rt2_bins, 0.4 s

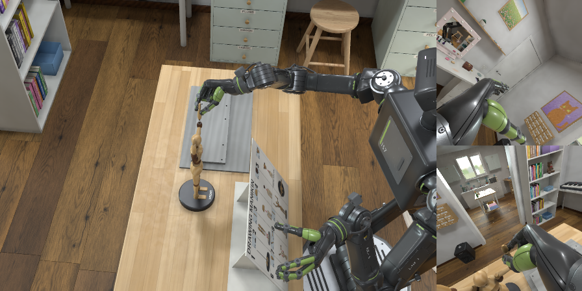R 646 -256 367, 65 42 -64, 54 -84 0, 0, tips 14 35 124, 16 56 125, 7 45 63, -10 42 56, -22 42 51. L 556 304 485, 98 -22 2, -22 -97 -9, 96, tips 15 12 123, 21 -106 124, 4 -106 125, -13 -107 122, -28 -104 102. Base. Camera 839 824 1599, -14 -60 -79, -98 20 3

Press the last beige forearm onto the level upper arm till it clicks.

0 128 131 121 129 128 129 255 128 128 128 128 128 128 128 128 128 128 128 128 128 128 128 128 128 128 128 128 128 0 128 128 128 128 128 128 128 128 128 128 128 128 128 128 128 128 128 128
